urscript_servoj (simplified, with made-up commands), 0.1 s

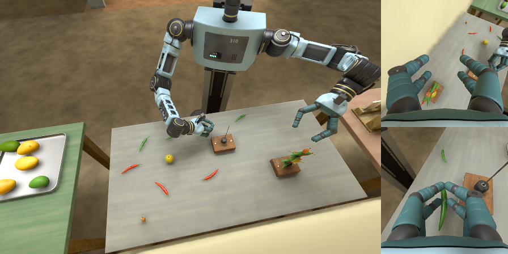R joints 40 17 -40 78 92 -101 5, 406 -4 939, -52 63 -57, 77 64 1, 0, tips 19 -6 131, 19 7 131, -19 12 131, -19 -13 131. L joints 71 82 -45 108 103 -66 81, 527 312 1214, 63 -44 -64, -58 -82 0, 55, tips 19 35 131, 19 -36 131, -19 -35 131, -19 35 131. Torso joints 733. Base. Camera 889 -2 1719, -51 -11 -86, -21 98 0
right: servoj([0.6987, 0.2924, -0.7020, 1.3601, 1.6142, -1.7607, 0.0907])
right: rq_move(255)
right: set_thumb([0.019, -0.006, 0.131])
right: set_index([0.019, 0.007, 0.131])
right: set_middle([-0.019, 0.012, 0.131])
right: set_ring([-0.019, -0.013, 0.131])
left: servoj([1.2452, 1.4351, -0.7937, 1.8896, 1.8054, -1.1513, 1.4216])
left: rq_move(129)
left: set_thumb([0.019, 0.035, 0.131])
left: set_index([0.019, -0.036, 0.131])
left: set_middle([-0.019, -0.035, 0.131])
left: set_ring([-0.019, 0.035, 0.131])
set_torso([0.733])
set_base([0.000, 0.000, 0.0000])

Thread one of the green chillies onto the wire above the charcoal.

right: servoj([0.6844, 0.3693, -0.6267, 1.5968, 1.6787, -1.7150, 0.3507])
right: set_thumb([0.019, -0.004, 0.130])
right: set_index([0.019, 0.004, 0.129])
right: set_middle([-0.019, 0.007, 0.129])
right: set_ring([-0.019, -0.008, 0.129])
left: servoj([1.2453, 1.4347, -0.7939, 1.8891, 1.8042, -1.1517, 1.4219])
left: set_ring([-0.019, 0.036, 0.132])
